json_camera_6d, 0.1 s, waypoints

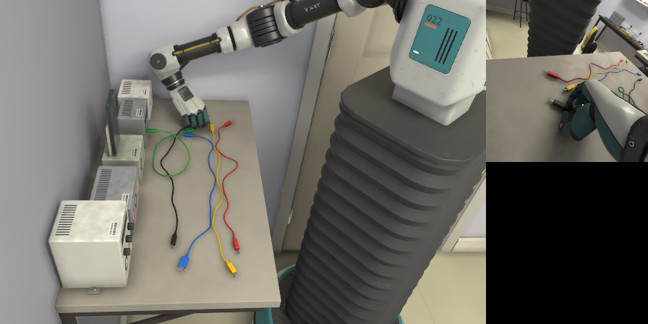R -139 -118 1335, 6 66 75, 68 52 -52, 6, tips 18 32 106, 18 62 108, 6 44 74, -10 40 66, -21 39 60. Base. Camera 786, 9 -76 -65
{"arm": {"position": [-0.139, -0.118, 1.335], "rotation": [0.735, -0.540, 0.411, 0.675, 0.524, -0.519], "gripper": 0.006, "thumb": [0.018, 0.032, 0.106], "index": [0.018, 0.062, 0.108], "middle": [0.006, 0.044, 0.074], "ring": [-0.010, 0.040, 0.066], "little": [-0.021, 0.039, 0.060]}, "base": [0.000, 0.000, 0.000]}

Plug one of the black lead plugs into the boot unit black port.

{"arm": {"position": [-0.138, -0.115, 1.337], "rotation": [0.734, -0.541, 0.411, 0.676, 0.524, -0.518], "gripper": 0.000, "thumb": [0.017, 0.035, 0.107], "index": [0.019, 0.056, 0.108], "middle": [0.007, 0.044, 0.074], "ring": [-0.010, 0.040, 0.066], "little": [-0.021, 0.039, 0.059]}, "base": [0.000, 0.000, -0.001]}
